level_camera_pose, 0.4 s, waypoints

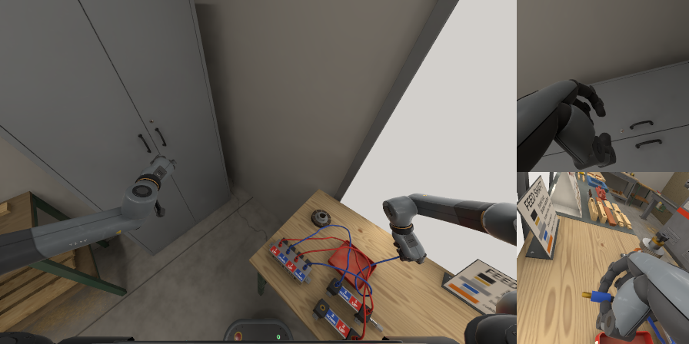R 565 699 242, 21 98 7, 26 1 -97, 0, tips 14 34 106, 25 56 109, 6 45 64, -14 43 57. L -380 452 466, -69 39 61, -59 19 -78, 14, tips 18 -25 108, 26 -68 109, 6 -44 75, -13 -40 67. Base. Camera 852, 0 71 70, 100 0 0
R641675311521598507526501403000t500500500i500500500m500500500r500500500 L405613367431539561441519422014t500500500i500500500m500500500r500500500 B500500500

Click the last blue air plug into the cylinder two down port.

R638666301500600494484494401000t506515493i499484489 Lr500500499
